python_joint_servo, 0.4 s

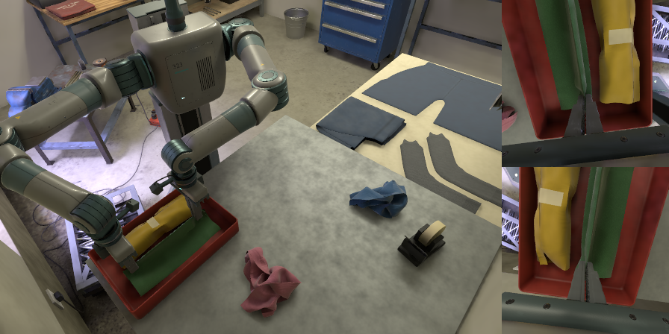R joints 107 65 -114 97 -84 80 -72, 581 -478 56, 0 0 -100, 98 21 0, 4. L joints 94 -16 -96 71 -84 84 8, 532 -246 55, 1 0 -100, -98 -20 -1, 4. Torso joints 657. Base. Camera 1130 -391 887, -58 35 -73, 56 83 -5
right.servo_j([1.868, 1.133, -1.993, 1.698, -1.468, 1.404, -1.249])
right.gripper.move(0.004)
left.servo_j([1.641, -0.283, -1.680, 1.231, -1.474, 1.471, 0.140])
left.gripper.move(0.004)
torso.move(0.657)
base.move(0.000, 0.000, 0.000)

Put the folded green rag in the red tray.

right.servo_j([1.852, 1.146, -1.997, 1.717, -1.483, 1.388, -1.242])
left.servo_j([1.626, -0.284, -1.692, 1.251, -1.485, 1.458, 0.161])
